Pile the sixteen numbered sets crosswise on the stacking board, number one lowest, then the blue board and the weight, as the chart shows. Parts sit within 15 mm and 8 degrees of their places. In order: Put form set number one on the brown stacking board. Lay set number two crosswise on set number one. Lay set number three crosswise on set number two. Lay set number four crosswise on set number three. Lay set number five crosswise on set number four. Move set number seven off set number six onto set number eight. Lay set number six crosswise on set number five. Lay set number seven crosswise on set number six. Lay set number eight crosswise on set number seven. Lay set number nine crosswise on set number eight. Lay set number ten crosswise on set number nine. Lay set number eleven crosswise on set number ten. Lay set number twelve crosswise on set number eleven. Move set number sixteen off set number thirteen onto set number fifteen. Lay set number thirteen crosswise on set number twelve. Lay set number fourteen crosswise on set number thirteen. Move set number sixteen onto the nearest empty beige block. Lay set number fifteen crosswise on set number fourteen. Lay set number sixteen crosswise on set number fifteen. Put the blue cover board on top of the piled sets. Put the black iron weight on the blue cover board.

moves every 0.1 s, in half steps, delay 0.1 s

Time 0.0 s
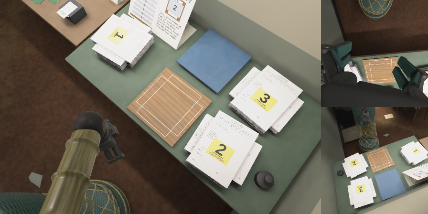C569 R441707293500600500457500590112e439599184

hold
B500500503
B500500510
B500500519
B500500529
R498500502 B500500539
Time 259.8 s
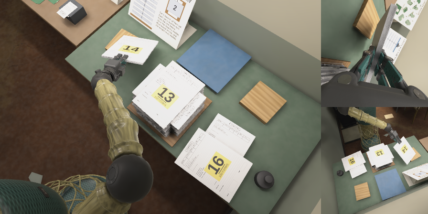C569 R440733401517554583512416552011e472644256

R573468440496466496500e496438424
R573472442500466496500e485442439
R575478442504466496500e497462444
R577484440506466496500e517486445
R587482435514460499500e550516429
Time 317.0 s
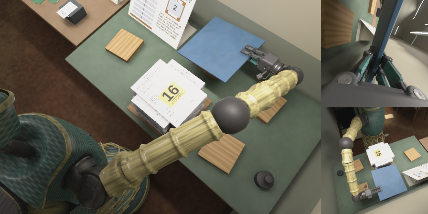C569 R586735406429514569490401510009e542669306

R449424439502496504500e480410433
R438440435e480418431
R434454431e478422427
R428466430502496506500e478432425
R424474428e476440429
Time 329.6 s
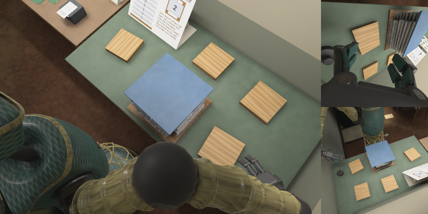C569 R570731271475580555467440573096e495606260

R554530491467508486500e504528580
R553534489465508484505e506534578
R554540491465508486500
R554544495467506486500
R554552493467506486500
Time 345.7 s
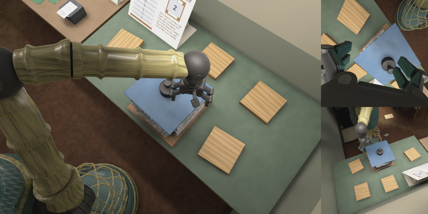C569 R515700334500600500402500521112e404602311

hold
hold
hold
hold
hold
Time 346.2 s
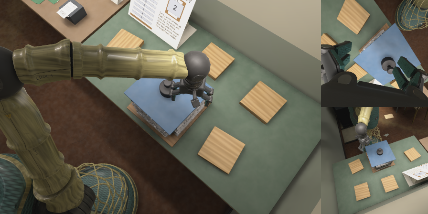C569 R515700334500600500402500521112e404602311

hold
hold
hold
hold
hold
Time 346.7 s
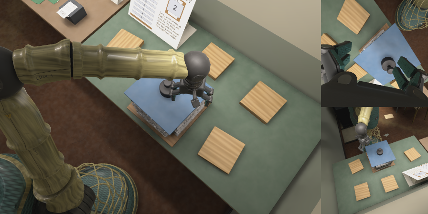C569 R515700334500600500402500521112e404602311

done
